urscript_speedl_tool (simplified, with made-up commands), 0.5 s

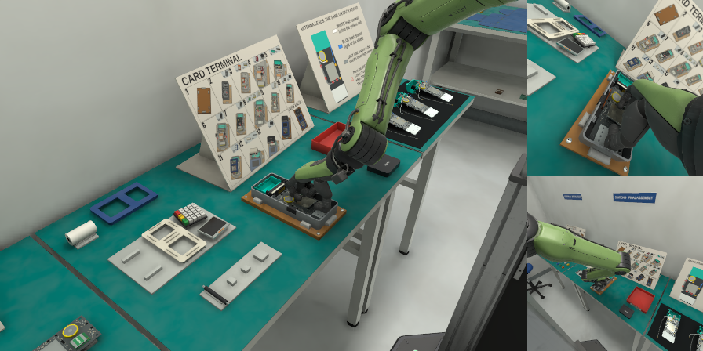R 105 601 741, 1 100 -2, -78 2 63, 20, tips 17 23 106, 17 74 106, 6 43 74, -10 40 66. Base. Camera 1443, 0 57 82, 100 0 0

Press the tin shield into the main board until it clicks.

speedl(in_tool([0.001, 0.004, 0.000, 0.00, 0.00, 0.00]), a=5)
rq_move(180)
set_thumb([0.001, -0.005, 0.001])
set_index([-0.001, -0.001, 0.002])
set_middle([0.000, 0.000, 0.000])
set_ring([0.000, 0.000, 0.000])
set_base([0.000, 0.000, 0.000])
